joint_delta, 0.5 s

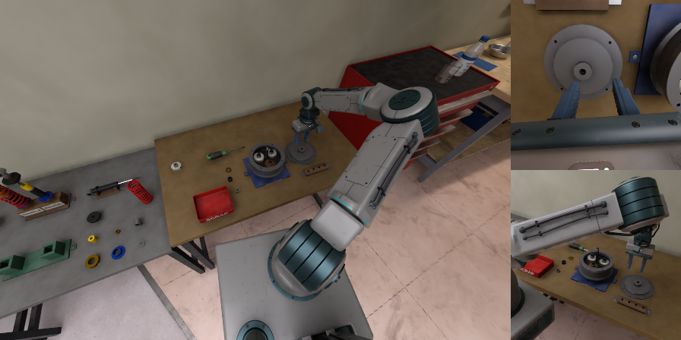R joints 59 64 58 93 -61 60 4, 575 -214 110, 0 1 -100, -25 97 1, 44. Torso joints 597. Base. Head -12 55. Camera -7 134 797, 55 -12 -82, -22 -98 0

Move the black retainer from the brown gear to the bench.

R508385563653553487635500 B500500500 E500500
